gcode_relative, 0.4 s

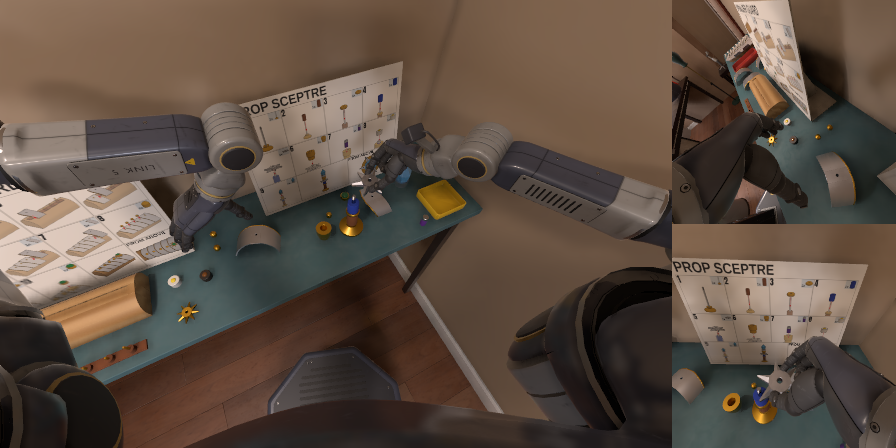R 491 -137 974, -1 56 -83, 100 2 0, 20, tips 16 21 125, 15 68 126, 7 44 67, -10 42 59, -22 41 54. L 410 190 973, 11 -7 -99, 17 -98 9, 96, tips 15 12 123, 21 -106 124, 4 -106 125, -13 -107 122, -28 -104 102. Base. Camera 102 -9 1420, 53 -7 -85, -12 -99 0

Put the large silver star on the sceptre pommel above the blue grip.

T1 G91 G1 X-8.5 Y24.5 Z-6.3 A0.0 B0.0 C0.0 S4.7
